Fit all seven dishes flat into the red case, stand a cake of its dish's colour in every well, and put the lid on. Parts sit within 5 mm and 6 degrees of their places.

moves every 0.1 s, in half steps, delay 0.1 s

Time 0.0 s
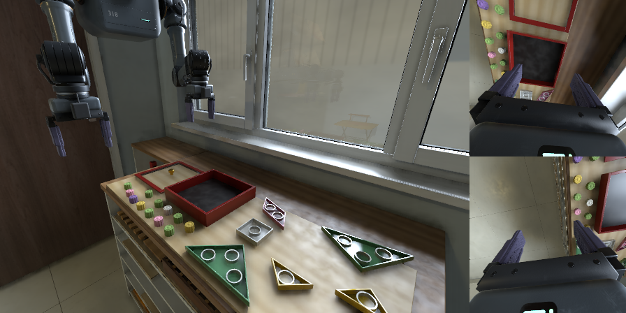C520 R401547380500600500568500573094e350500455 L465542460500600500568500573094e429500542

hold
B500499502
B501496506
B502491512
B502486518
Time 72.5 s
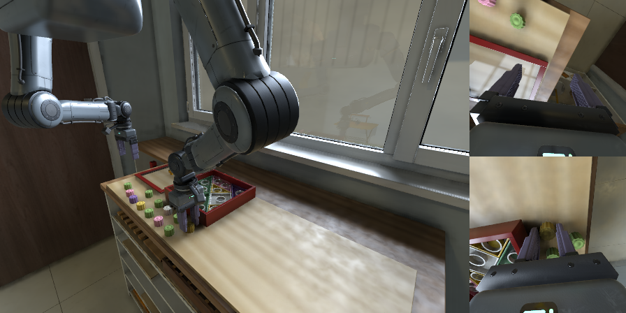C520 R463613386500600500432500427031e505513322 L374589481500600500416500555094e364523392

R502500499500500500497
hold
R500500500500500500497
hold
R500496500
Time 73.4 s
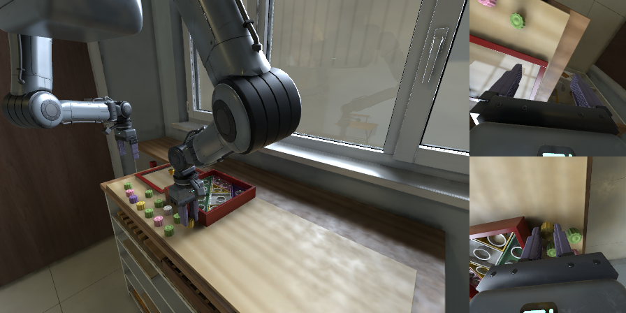C520 R463606386499600500432500427026e505512319 L374589481500600500416500555094e364523392

R536440545500500500497
R560468569
R569490576
R563506570
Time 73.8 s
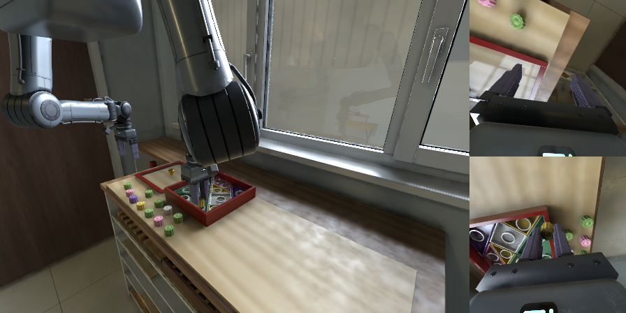C520 R473595398499600501432500427025e494517319 L374589481500600500416500555094e364523392

R545516553
R527522531
R513516513
hold
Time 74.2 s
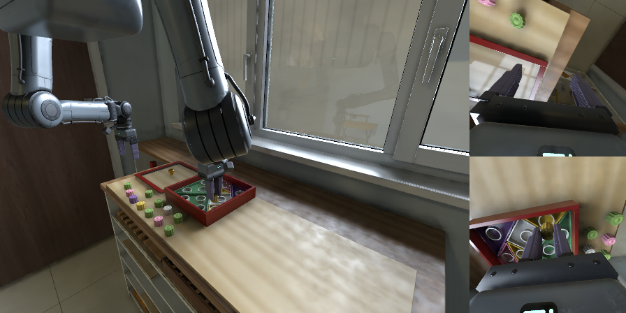C520 R481599407499600500432499427025e492521330 L374589481500600500416500555094e364523392

hold
hold
R500518500
R498536501
R500538500
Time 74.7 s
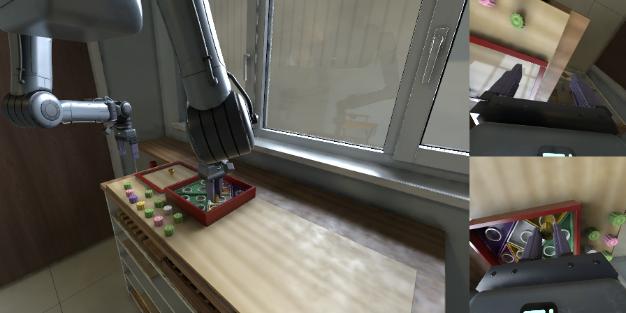C520 R481601408499600500432500427025e494520330 L374589481500600500416500555094e364523392

R501534502
R500528500
R500520500500500500512
R500510500
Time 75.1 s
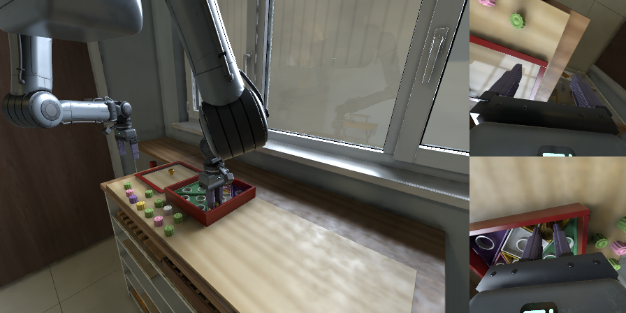C520 R481608408499600500432500427025e498519332 L374589481500600500416500555094e364523392

hold
R500500500
hold
hold
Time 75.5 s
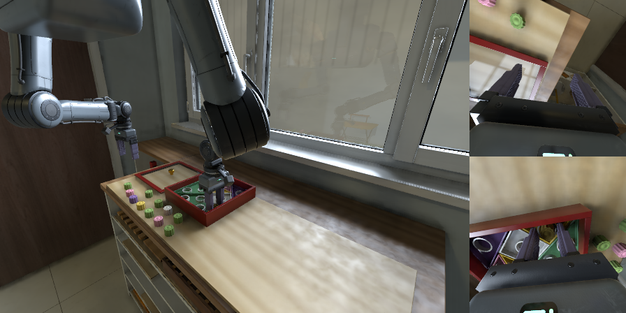C520 R481610408499600500432500427037e499519332 L374589481500600500416500555094e364523392

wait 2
R500484500
R497464499500500500503
R489444497
R476436491500504500500
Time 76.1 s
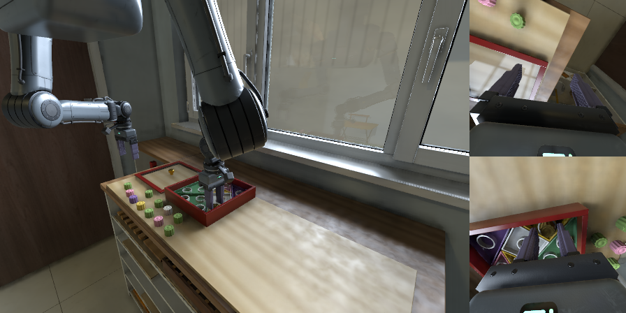C520 R481606408499600500432500427037e497520331 L374589481500600500416500555094e364523392

R448456481500518500500
R419482472498528501500
R403498469498532501500
R404506470499532498500
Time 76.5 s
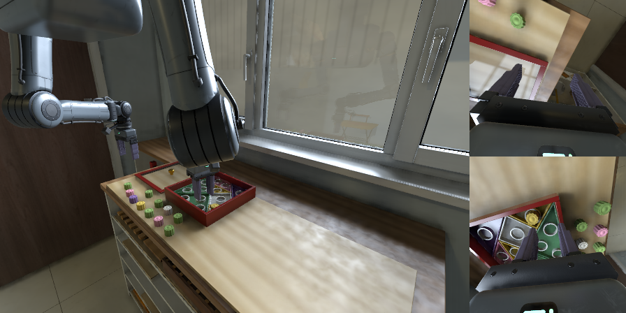C520 R470596404499600500423499436040e486521325 L374589481500600500416500555094e364523392

R422520475499530498500
R441536479500526500500
R467540488501518502500
R490534495500508500500
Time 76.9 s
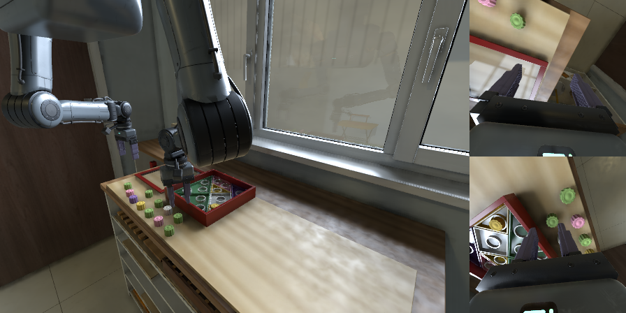C520 R452601398500600500411500455040e492520325 L374589481500600500416500555094e364523392

R497520499
hold
R499500498501500502500
hold
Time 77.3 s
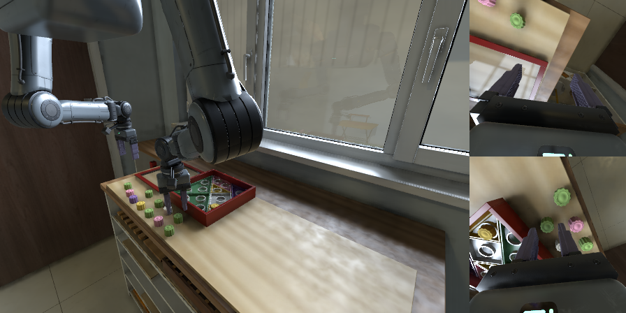C520 R451605397500600499409500458040e495520328 L374589481500600500416500555094e364523392

R500500500
R501502502
R501512502
R501522502502500499500
